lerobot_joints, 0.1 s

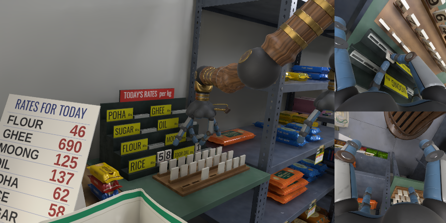R joints 25 45 -104 113 43 -97 1, 399 79 180, 0 0 -100, 0 100 0, 195, tips 0 -110 179, 109 0 179, 0 109 179, -109 0 179. L joints 63 38 -71 73 35 -88 33, 659 481 88, -1 0 -100, -86 -50 1, 13, tips 0 16 179, 137 0 164, 0 -17 179, -139 0 163. Torso joints 592. Base. Camera -397 847 436, 96 -20 -20, -19 -98 7
{"right_j1.pos": 25.4, "right_j2.pos": 44.6, "right_j3.pos": -104.4, "right_j4.pos": 113.4, "right_j5.pos": 43.2, "right_j6.pos": -97.1, "right_j7.pos": 1.1, "right_grip.pos": 100, "right_thumb_x.pos": 0.0, "right_thumb_y.pos": -109.6, "right_thumb_z.pos": 178.9, "right_index_x.pos": 109.4, "right_index_y.pos": 0.0, "right_index_z.pos": 179.0, "right_middle_x.pos": 0.0, "right_middle_y.pos": 109.4, "right_middle_z.pos": 179.0, "right_ring_x.pos": -109.4, "right_ring_y.pos": 0.0, "right_ring_z.pos": 179.0, "left_j1.pos": 62.7, "left_j2.pos": 37.6, "left_j3.pos": -71.3, "left_j4.pos": 73.5, "left_j5.pos": 35.3, "left_j6.pos": -88.1, "left_j7.pos": 33.0, "left_grip.pos": 7, "left_thumb_x.pos": 0.0, "left_thumb_y.pos": 16.4, "left_thumb_z.pos": 178.8, "left_index_x.pos": 137.4, "left_index_y.pos": 0.0, "left_index_z.pos": 164.4, "left_middle_x.pos": -0.1, "left_middle_y.pos": -16.5, "left_middle_z.pos": 178.7, "left_ring_x.pos": -138.9, "left_ring_y.pos": 0.0, "left_ring_z.pos": 163.5, "t1.pos": 592.3, "forward.pos": 0.0, "left.pos": 0.0, "turn_left.pos": 0.0}

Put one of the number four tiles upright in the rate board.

{"right_j1.pos": 25.4, "right_j2.pos": 44.6, "right_j3.pos": -104.5, "right_j4.pos": 113.5, "right_j5.pos": 43.1, "right_j6.pos": -97.1, "right_j7.pos": 1.1, "right_grip.pos": 100, "right_thumb_x.pos": 0.0, "right_thumb_y.pos": -109.6, "right_thumb_z.pos": 178.9, "right_index_x.pos": 109.4, "right_index_y.pos": 0.0, "right_index_z.pos": 179.0, "right_middle_x.pos": 0.0, "right_middle_y.pos": 109.4, "right_middle_z.pos": 179.0, "right_ring_x.pos": -109.4, "right_ring_y.pos": 0.0, "right_ring_z.pos": 179.0, "left_j1.pos": 64.3, "left_j2.pos": 38.1, "left_j3.pos": -71.4, "left_j4.pos": 78.9, "left_j5.pos": 35.9, "left_j6.pos": -92.7, "left_j7.pos": 33.6, "left_grip.pos": 8, "left_thumb_x.pos": 0.0, "left_thumb_y.pos": 17.9, "left_thumb_z.pos": 178.8, "left_index_x.pos": 145.0, "left_index_y.pos": 0.0, "left_index_z.pos": 158.4, "left_middle_x.pos": -0.1, "left_middle_y.pos": -18.0, "left_middle_z.pos": 178.8, "left_ring_x.pos": -144.3, "left_ring_y.pos": 0.0, "left_ring_z.pos": 158.5, "t1.pos": 592.2, "forward.pos": 0.0, "left.pos": -0.1, "turn_left.pos": 0.0}
